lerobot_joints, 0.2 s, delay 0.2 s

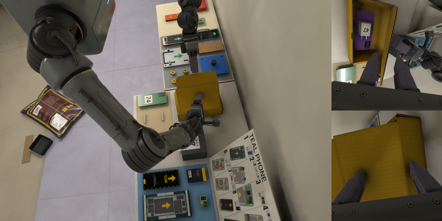R joints 53 36 -120 81 13 16 -52, 399 -48 881, 17 84 -51, 12 -53 -84, 86. L joints 48 50 -84 116 -40 -18 -34, 367 61 1012, 13 -58 -80, 17 -78 60, 32. Torso joints 617. Base. Camera 415 -652 1868, -16 50 -85, 99 9 -13
{"right_j1.pos": 52.5, "right_j2.pos": 36.0, "right_j3.pos": -120.3, "right_j4.pos": 81.0, "right_j5.pos": 12.9, "right_j6.pos": 16.3, "right_j7.pos": -51.9, "right_grip.pos": 92, "left_j1.pos": 48.4, "left_j2.pos": 50.1, "left_j3.pos": -83.5, "left_j4.pos": 116.3, "left_j5.pos": -39.9, "left_j6.pos": -18.0, "left_j7.pos": -34.3, "left_grip.pos": 34, "t1.pos": 616.6, "forward.pos": 0.0, "left.pos": 0.0, "turn_left.pos": 0.0}

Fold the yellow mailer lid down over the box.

{"right_j1.pos": 52.6, "right_j2.pos": 35.9, "right_j3.pos": -120.3, "right_j4.pos": 81.0, "right_j5.pos": 12.8, "right_j6.pos": 16.1, "right_j7.pos": -52.0, "right_grip.pos": 92, "left_j1.pos": 47.7, "left_j2.pos": 47.0, "left_j3.pos": -84.1, "left_j4.pos": 113.5, "left_j5.pos": -39.4, "left_j6.pos": -19.3, "left_j7.pos": -34.6, "left_grip.pos": 34, "t1.pos": 616.6, "forward.pos": 0.0, "left.pos": -0.1, "turn_left.pos": 0.0}
